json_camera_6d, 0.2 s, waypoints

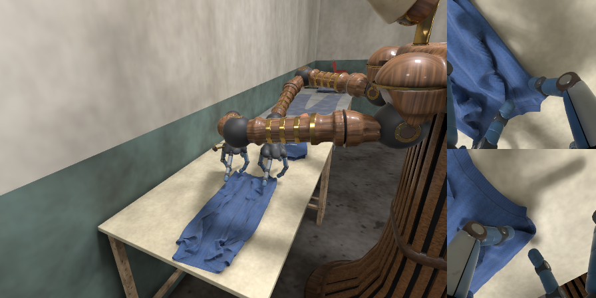R 257 128 1298, 5 92 39, 90 13 -43, 40, tips 0 -30 179, 145 0 158, 0 30 179, -146 0 158. L 64 109 1345, 6 92 38, -93 -8 35, 40, tips 0 30 179, 144 0 160, 0 -30 179, -145 0 158. Base. Camera 1492, -6 -92 -39
{"right": {"position": [0.257, 0.128, 1.298], "rotation": [0.441, -0.370, 0.818, 0.896, 0.126, -0.426], "gripper": 0.040, "thumb": [0.000, -0.030, 0.179], "index": [0.145, 0.000, 0.158], "middle": [0.000, 0.030, 0.179], "ring": [-0.146, 0.000, 0.158]}, "left": {"position": [0.064, 0.109, 1.345], "rotation": [-0.355, 0.374, -0.857, -0.933, -0.083, 0.350], "gripper": 0.040, "thumb": [0.000, 0.030, 0.179], "index": [0.144, 0.000, 0.160], "middle": [0.000, -0.030, 0.179], "ring": [-0.145, 0.000, 0.158]}, "base": [0.000, 0.000, 0.000]}

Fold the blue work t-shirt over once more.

{"right": {"position": [0.257, 0.128, 1.298], "rotation": [0.441, -0.372, 0.817, 0.896, 0.126, -0.426], "gripper": 0.040, "thumb": [0.000, -0.029, 0.179], "index": [0.147, 0.000, 0.158], "middle": [0.000, 0.029, 0.179], "ring": [-0.146, 0.000, 0.158]}, "left": {"position": [0.074, 0.107, 1.367], "rotation": [-0.406, 0.374, -0.834, -0.912, -0.112, 0.394], "gripper": 0.040, "thumb": [0.000, 0.030, 0.179], "index": [0.147, 0.000, 0.157], "middle": [0.000, -0.030, 0.179], "ring": [-0.146, 0.000, 0.157]}, "base": [0.000, 0.000, 0.000]}
